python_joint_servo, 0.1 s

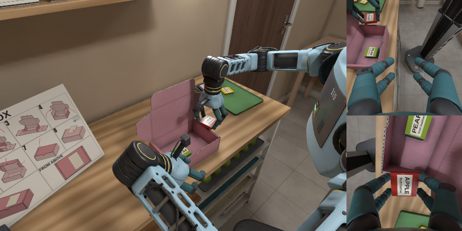R joints 67 31 -69 106 73 -104 85, 432 -85 114, -1 -1 -100, 96 -27 -1, 53, tips 19 -33 131, 19 36 131, -19 35 131, -19 -34 131. L joints 39 53 -28 97 110 -105 10, 409 215 165, -33 -63 -70, -89 46 0, 40, tips 19 28 131, 19 -28 131, -19 -28 131, -19 28 131. Torso joints 753. Base. Camera 309 592 659, 30 -73 -61, -93 -38 1
right.servo_j([1.168, 0.535, -1.202, 1.851, 1.282, -1.820, 1.488])
right.gripper.move(0.053)
right.move_thumb(0.019, -0.033, 0.131)
right.move_index(0.019, 0.036, 0.131)
right.move_middle(-0.019, 0.035, 0.131)
right.move_ring(-0.019, -0.034, 0.131)
left.servo_j([0.677, 0.927, -0.495, 1.691, 1.922, -1.837, 0.176])
left.gripper.move(0.040)
left.move_thumb(0.019, 0.028, 0.131)
left.move_index(0.019, -0.028, 0.131)
left.move_middle(-0.019, -0.028, 0.131)
left.move_ring(-0.019, 0.028, 0.131)
torso.move(0.753)
base.move(0.000, 0.000, 0.000)

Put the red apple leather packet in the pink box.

right.servo_j([1.234, 0.274, -1.241, 1.539, 1.230, -1.785, 1.584])
right.gripper.move(0.038)
right.move_thumb(0.019, -0.023, 0.129)
right.move_index(0.019, 0.019, 0.128)
right.move_middle(-0.019, 0.018, 0.128)
right.move_ring(-0.019, -0.017, 0.128)
left.servo_j([0.675, 0.928, -0.494, 1.692, 1.924, -1.836, 0.175])
